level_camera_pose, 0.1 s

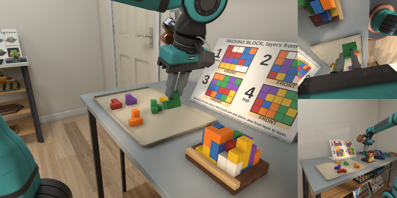R 65 164 489, -16 95 25, -86 -1 -51, 20. Camera 321, 0 35 94, 100 0 0
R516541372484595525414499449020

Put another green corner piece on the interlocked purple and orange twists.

R529536365504600492414500448000
